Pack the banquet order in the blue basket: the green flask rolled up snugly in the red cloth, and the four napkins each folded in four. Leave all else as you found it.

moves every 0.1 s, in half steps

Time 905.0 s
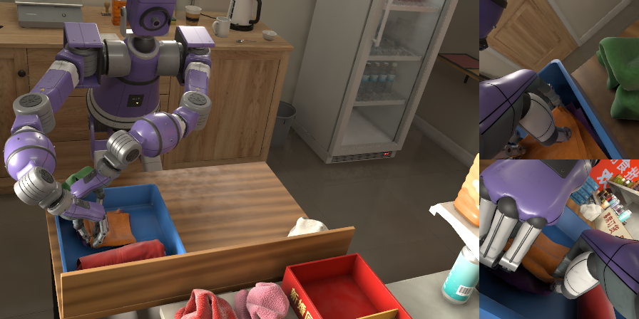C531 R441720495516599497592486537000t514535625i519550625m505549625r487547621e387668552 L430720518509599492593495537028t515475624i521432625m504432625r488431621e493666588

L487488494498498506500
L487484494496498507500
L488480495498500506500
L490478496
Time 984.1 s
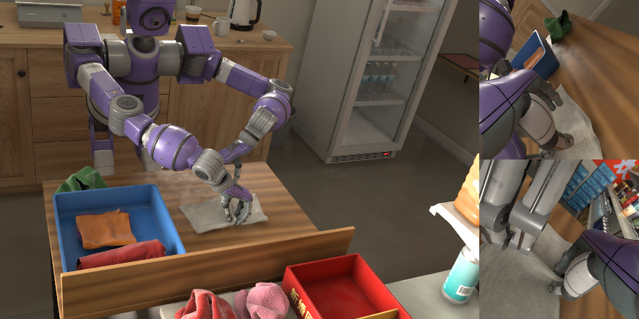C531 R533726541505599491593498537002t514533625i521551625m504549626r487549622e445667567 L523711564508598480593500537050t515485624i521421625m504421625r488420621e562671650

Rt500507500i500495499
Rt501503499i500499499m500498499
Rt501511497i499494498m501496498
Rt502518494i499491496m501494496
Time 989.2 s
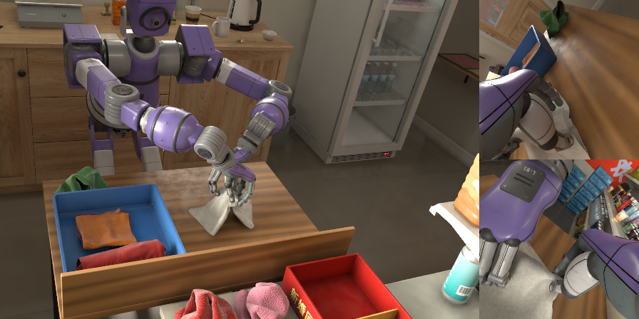C531 R532708541505600494593498537000t514534625i520550625m504549626r487547622e443657564 L524717562510596474593500538050t515485624i521421625m504421625r488420621e562673652

L500506497501500496500
L500514494504500493500
L499518492505500491500
L499516492502500491500
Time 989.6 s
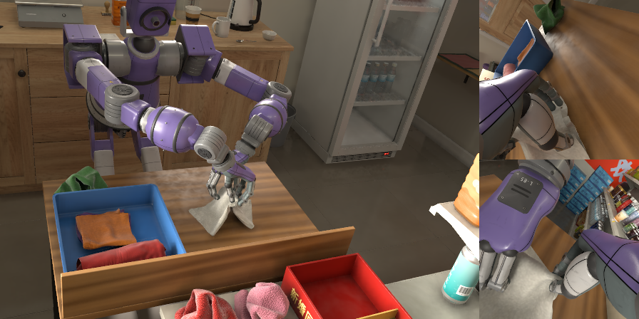C531 R532708541505600494593498537000t514534625i520550625m504549626r487547622e443657564 L524719561515596477593495537050t515485624i521421625m504421625r488420621e561674649

L497516492502500491500
L498516493502500491500
L500510494502500494500
hold
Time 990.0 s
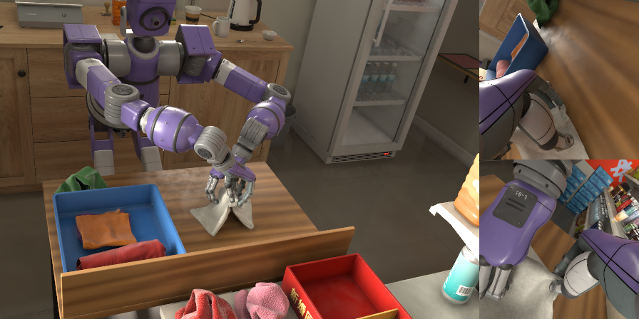C531 R532708541505600494593498537000t514534625i520550625m505549626r487547622e443657564 L524722560520596478592490537050t515485624i521421625m504421625r488420621e560675647

hold
L502500501
hold
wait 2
Lt500494500i500505500m500505500r500505500
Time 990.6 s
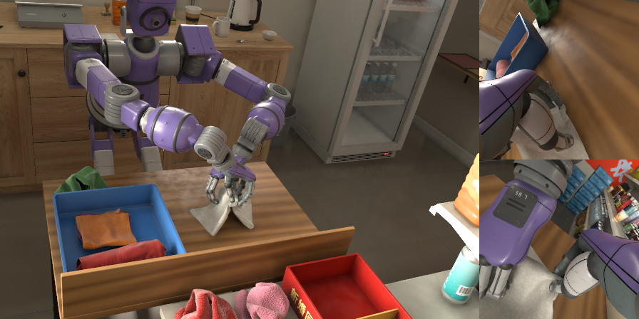C531 R532708541505600494593498537000t514534625i520550625m505549626r487547622e443657564 L524722560520596478592490537049t515485624i521421625m504421625r488420621e560675647

hold
Li500505500m500505500r500505500
Lt500496500i500505500m500505500r500505500
Lt500496500m500505500r500505500
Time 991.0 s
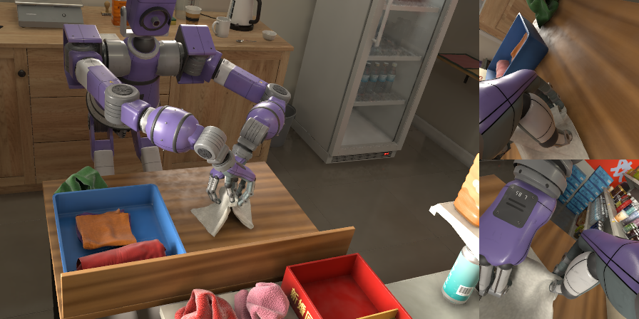C531 R532708541505600494593498537000t514534625i520550625m504549626r487547622e443657564 L524722560520596478592490537036t515479624i521428625m504428625r488428621e560675647

Lt500496500i500504500m500505500r500505500
Lt500496500i500504500m500505500r500504500
Lt500496500i500504500m500505500r500504500
Lt500495500i500504500m500505500r500504500
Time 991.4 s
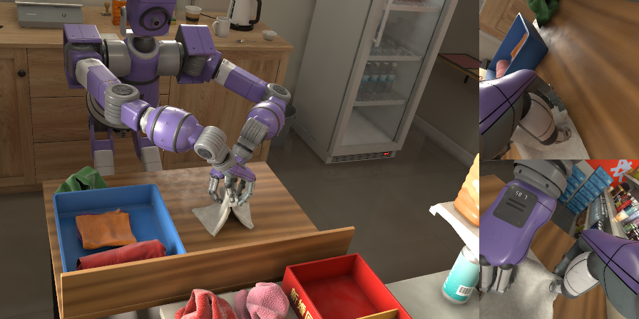C531 R532708541505600494593498537000t514534625i520550625m504549626r487547622e443657564 L524722560520596478592490537025t515474625i521433625m504434625r488433621e560675647

Lt500495500i500504500m500505500r500504500
Lt500495500i500504500m500505500r500504500
Lt500495500i500505500m500505500r500504500
Lt500495500i500505500m500505500r500504500
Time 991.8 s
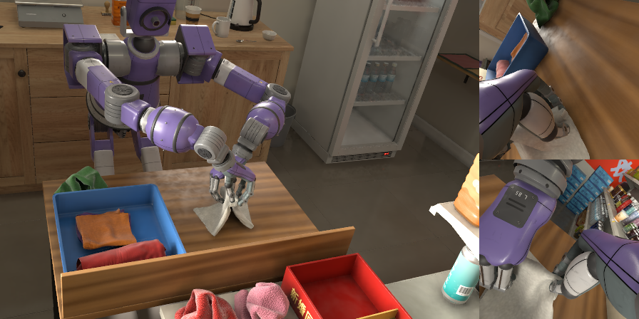C531 R532708541505600494593498537000t514534625i520550625m504549626r487547622e443657564 L524722560520596478592490537013t515468625i521438625m504441626r488438621e560675647

Lt500495500i500505500m500505500r500504500
Lt500495500i500505500m500505500r500504500
Lt500495500i500505500m500506500r500504500
Lt500495500i500505500m500506500r500505500
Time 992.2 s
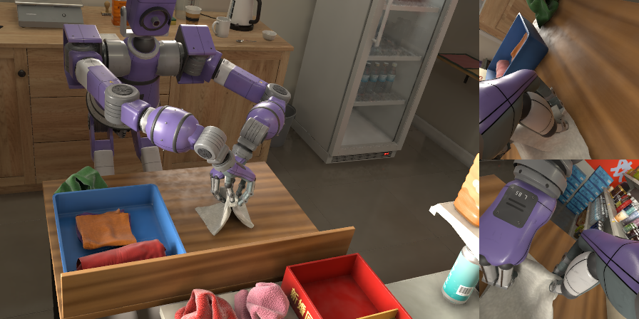C531 R532708541505600494593498537000t514534625i520550625m505549626r487547622e443657564 L524722560520596478592490537002t515463625i521444626m504447626r488443621e560675647

Lt500495500i500505500m500506500r500505500
Lt500493499i500506499m500506499r500505500
Lt500493499i500507498r500505500
Lt500495498i500507498r500505500
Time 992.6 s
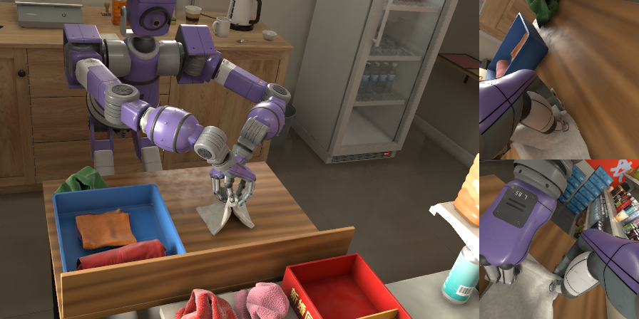C531 R532708541505600494593498537000t514534625i520550625m505549626r487547622e443657564 L524722560520596478592490537001t515464626i522447626m504448627r488450622e560675647

Lm500504498r500504500
Lt501487496i499504498m500506497
Lt502480494i498507497m501508496
Lt502475491i498510496m501509495
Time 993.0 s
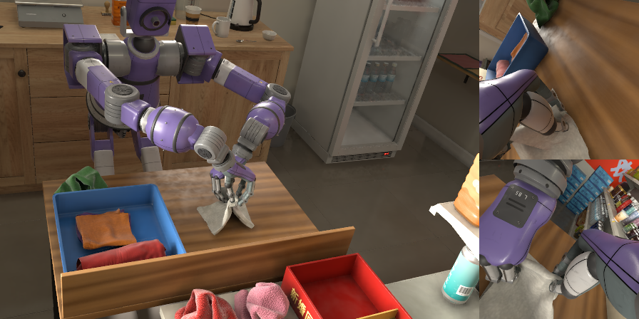C531 R532708541505600494593498537000t514534625i520550625m505549626r487547622e443657564 L524722560520596478592490537000t514463626i521448626m503449627r488452622e560675647

hold
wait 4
L500500497
hold
hold
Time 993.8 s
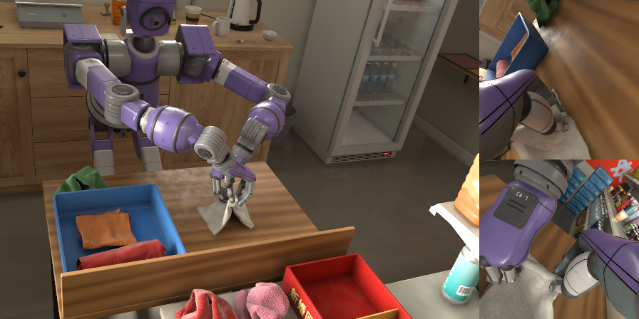C531 R532708541505600494593498537000t514534625i520550625m504549626r487547622e443657564 L524722560520596478592490537000t514463626i520448626m503449627r488453622e560675646

hold
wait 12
R500496500502500501500 L500484503503500503500
R500490500 L499468507505500507500
R500486500 L498460509506498508500
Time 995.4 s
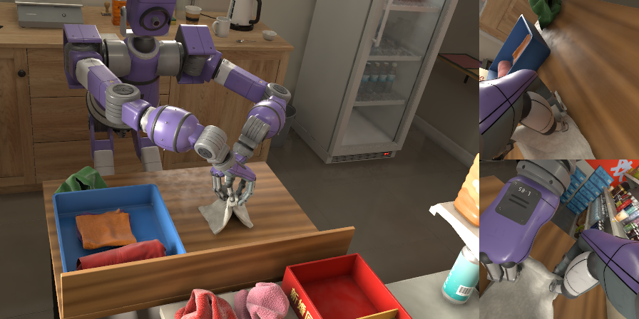C531 R532707541504600495593498537000t514534625i520550625m504549626r487547622e444657564 L524719560518596479592491537000t514463626i520448626m503449627r488453622e560674646

R498486499502500501500 L496462507506498508500
R500484497 L498462506506500508500
R501482498 L499460504506500508500
R498480499502500501500 L497460503506500508500
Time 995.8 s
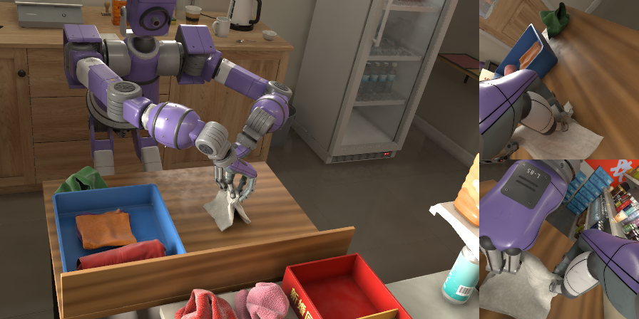C531 R532703541504600495593498537000t514534625i520550625m505549626r487547622e444655565 L523711562512598484593494537000t514463626i520448626m503449627r488453622e561671646

R497476497 L497462500505500507500
R495472496502500501500 L497460500505500507500e502482494
R494470498500500503500 L496462502505500507500
R494472498500500503500 L494464498505500507500
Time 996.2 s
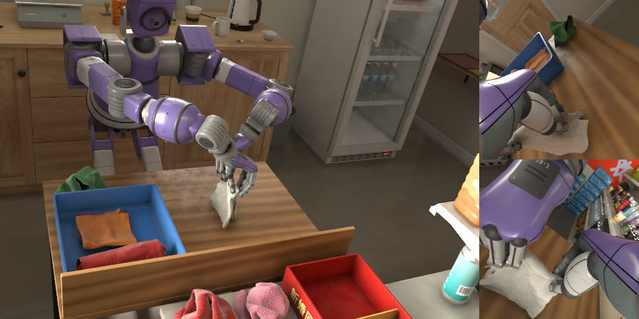C531 R531698540502600496593499537000t514534625i520550625m505549626r487547622e445652565 L522703562508599487593498537000t514463626i520448626m503449627r488453622e561668644

R493470496 L491464495505500507500
R488474492502500501500 L488468492
R482474487 L482470490
R478474483 L478470486502500501500
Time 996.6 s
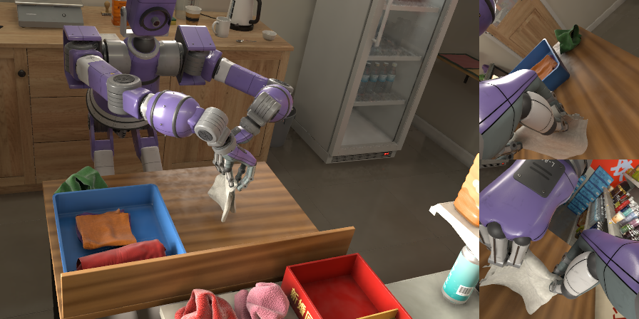C531 R529692539501600497593500537000t514534625i520550625m505549626r487547622e444649565 L520696561505599489593500537000t514463626i520448626m502449627r488453622e560666640

R478474483 L476472485
R485486490 L485484490
R493494496 L494494495
L500500500
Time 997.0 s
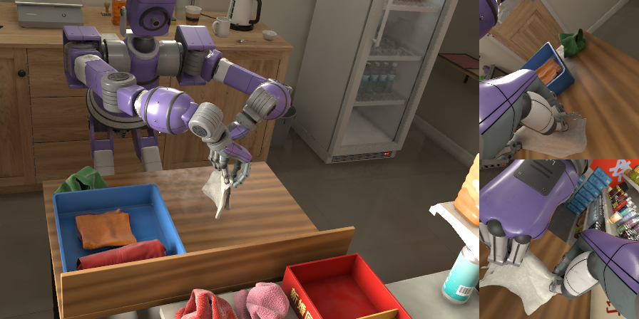C531 R526689536501600497593500537000t514534625i520550625m505549626r487547622e441648563 L517692559504599490593500537000t514463626i520448626m502449627r488453622e559665637

hold
hold
hold
hold
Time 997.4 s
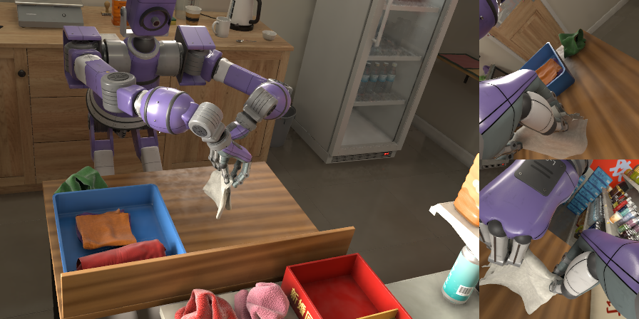C531 R526689536501600497593500537000t514534625i520550625m505549626r487547622e441648563 L517692559504599490593500537000t514463626i520448626m502449627r488453622e559665637

hold
hold
hold
hold
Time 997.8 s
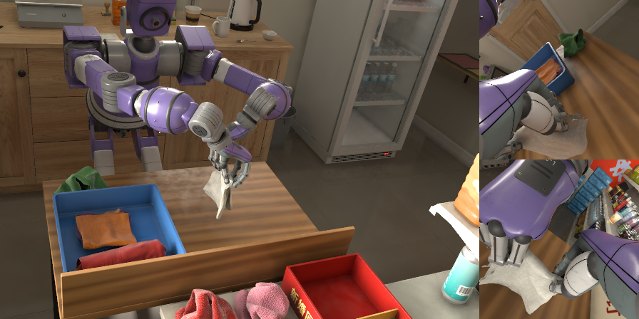C531 R526689536501600497593500537000t514534625i520550625m505549626r487547622e441648563 L517692559504599490593500537000t514463626i520448626m502449627r488453622e559665637

hold
hold
hold
hold
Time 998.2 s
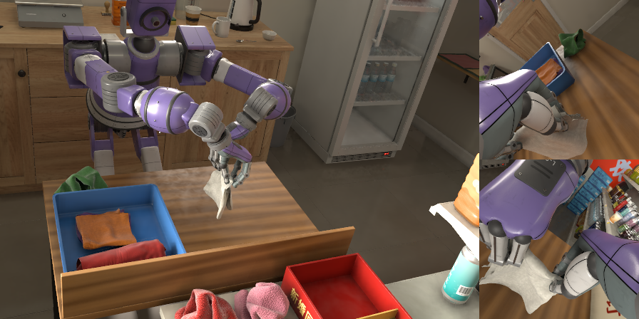C531 R526689536501600497593500537000t514534625i520550625m505549626r487547622e441648563 L517692559504599490593500537000t514463626i520448626m502449627r488453622e559665637

hold
hold
hold
R485500490 L484504491
R469498481e469494481 L469506481
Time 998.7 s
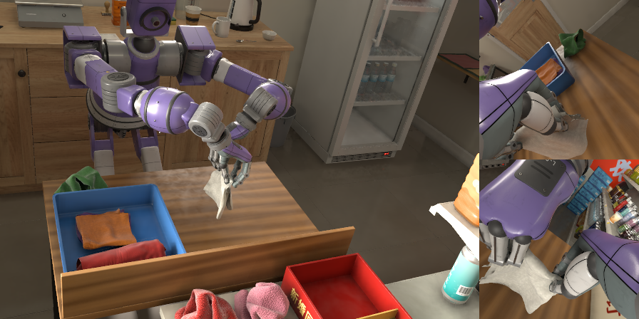C531 R525689536501600497593500538000t514534625i520550625m505549626r487547622e440648563 L516693559504599490593500537000t514463626i520448626m502449627r488453622e559665636

R459498475e463494476 L459510475
R460498476e462494480 L460508476
R460498479e465498480 L460508479
R460496476 L462506477
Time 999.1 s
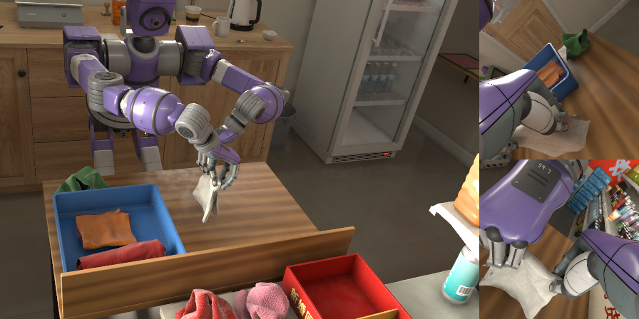C531 R517688531501600497593500537000t514534625i520550625m505549626r487547622e432646558 L508694554504599490593500537000t514463626i520448626m502449627r488453622e556666630

R460500476 L460510476
R463500479 L463508479
R476498487 L475506486
hold
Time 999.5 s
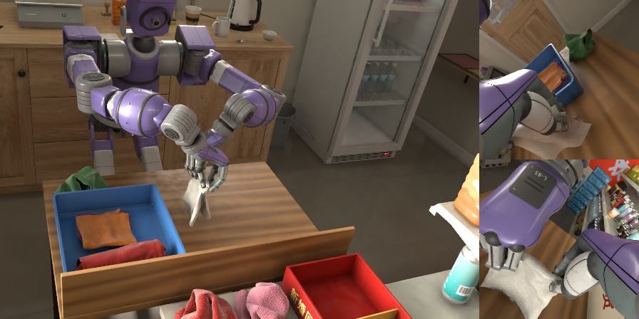C531 R509688527502600497593500537000t514534625i520550625m505549626r487547622e426647555 L500696550504599490593500537000t514463626i520448626m502449627r488453622e552667624

R500500500
hold
hold
hold
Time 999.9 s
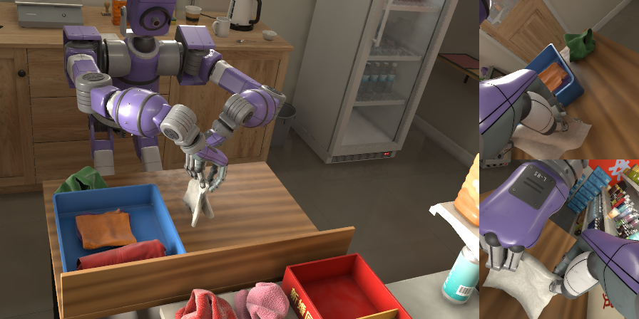C531 R509688527501600497593500537000t514534625i520550625m505549626r487547622e426647555 L500696549504599490593500537000t514463626i520448626m502449627r488453622e552667624

hold
hold
hold
hold
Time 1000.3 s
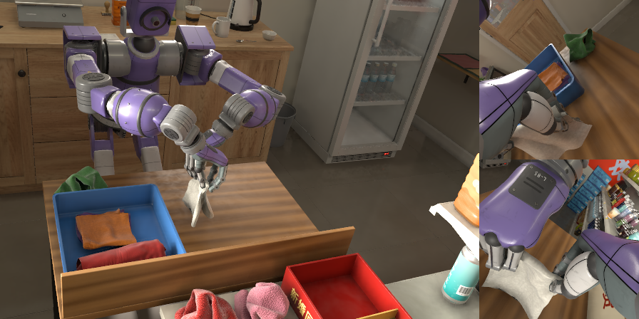C531 R509688527501600497593500537000t514534625i520550625m505549626r487547622e426647555 L500696550504599490593500537000t514463626i520448626m502449627r488453622e552667624

hold
hold
hold
hold
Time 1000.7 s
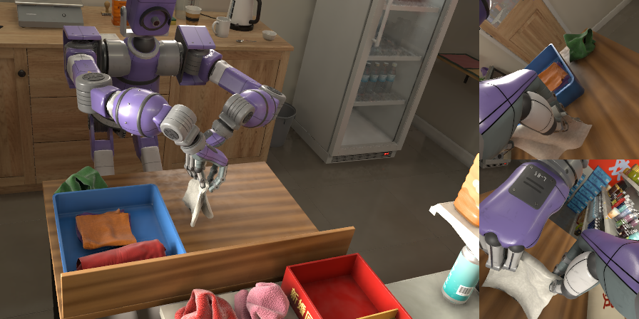C531 R509688527501600497593500537000t514534625i520550625m505549626r487547622e426647555 L500696550504599490593500537000t514463626i520448626m502449627r488453622e552667624

hold
hold
hold
R479500490 L481500489
R460502479 L459502477e481492467
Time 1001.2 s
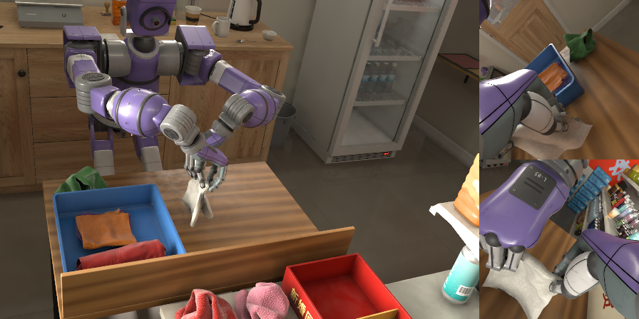C531 R508688526501600497593500538000t514534625i520550625m505549626r487547622e425647555 L499696549504599490593500537000t514463626i520448626m502449627r488453622e552667623

R447504470498500499500 L448504471
R450504472 L450504472
R450504475 L451504474
R450506475e464500490 L450506475
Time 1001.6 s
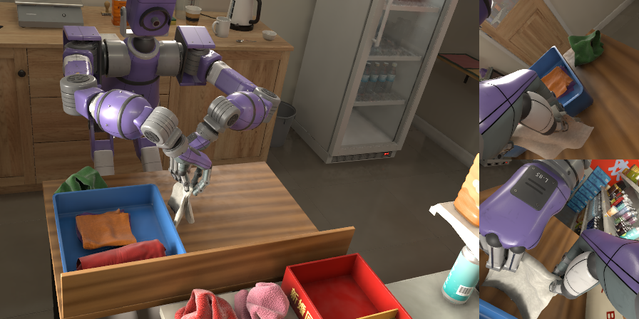C531 R498689521502600496593500538000t514534625i520550625m505549626r487547622e416649552 L489697543504599490593500537000t514463626i520448626m502449627r488453622e546667615

R447508473e461498493 L450506475
R449506474 L449506477
R447506475 L450506478
R449506477 L450506478
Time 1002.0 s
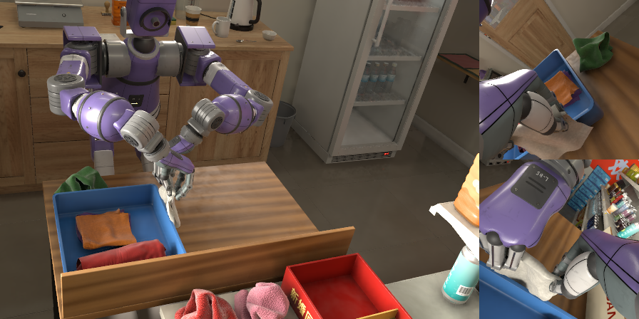C531 R487690515502600496593500537000t514534625i520550625m505549626r487547622e408649551 L478698538504599490593500537000t514463626i520448626m502449627r488453622e540667608

R452508479 L455508479
R453508481 L456508480
R453508481497500500500 L458508482
R455510482 L456508483e470494477
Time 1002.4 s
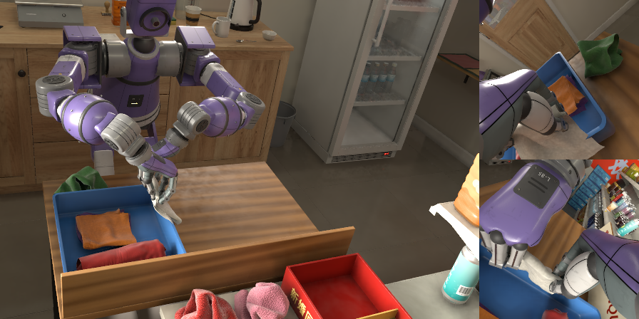C531 R477692511502600495593500538000t514534625i520550625m505549626r487547622e402651550 L469700534504599490593500537000t514463626i520448626m502449627r488453622e533668603

R456512483 L459510483
R461512484498500499500 L463510484
R462512486 L465512485
R463512484498500499500 L465512485
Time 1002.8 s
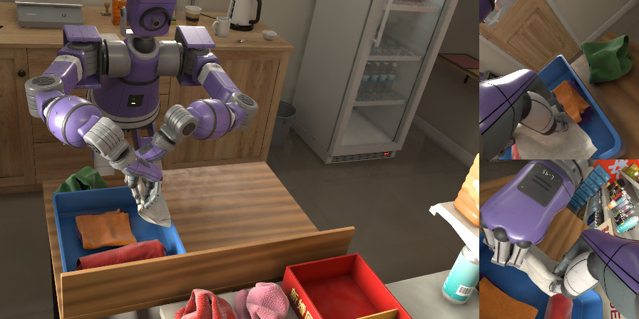C531 R469694508503600494593500538000t514534625i520550625m505549626r487547622e395652550 L461702531504599490593500537000t514463626i520448626m502449627r488453622e527667599

R465512485498500499500e473502503 L466512487501500498500
R466514487498500499500e477502502 L468512488
R466514487498500496500e475506502 L471512488
R469512487 L472512489500500497500
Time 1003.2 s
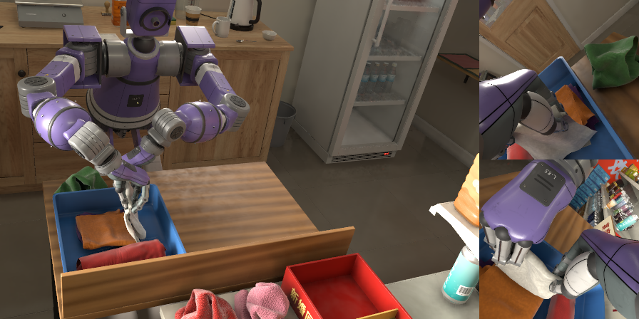C531 R462697505505600493593499538000t514534625i520550625m505549626r487547622e390653550 L454704528505599491593499537000t514463626i520448626m502449627r488453622e521668596

R468514488500500497500 L472512489
R471512488 L472508489500500497500
R468512488503500497500 L474510488501498496500
R472512489503500497500 L474510491
